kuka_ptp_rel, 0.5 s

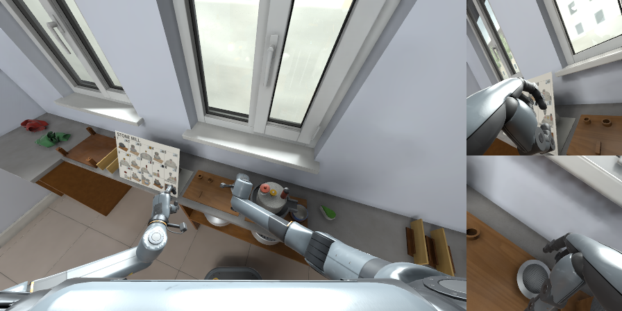R joints 20 10 -55 64 -16 -51 88, 556 -24 68, 4 14 -99, 97 -26 0, 71, tips 17 -13 122, 29 105 124, 6 44 75, -13 40 67. L joints -9 65 -57 112 -61 -58 142, 422 254 211, 57 -9 -81, -78 -37 -51, 13, tips 17 -26 108, 26 -67 109, 6 -44 75, -13 -40 67. Torso joints 838. Base. Head 0 50. Camera 127 1 849, 64 0 -77, 0 -100 0

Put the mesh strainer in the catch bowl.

R: PTP_REL {A1 0.57, A2 -0.15, A3 0.17, A4 -1.86, A5 0.50, A6 1.34, A7 -0.04}
L: PTP_REL {A1 0.03, A2 -0.03, A3 0.00, A4 -0.02, A5 0.05, A6 0.02, A7 -0.05}
L: GRIP(13.1)
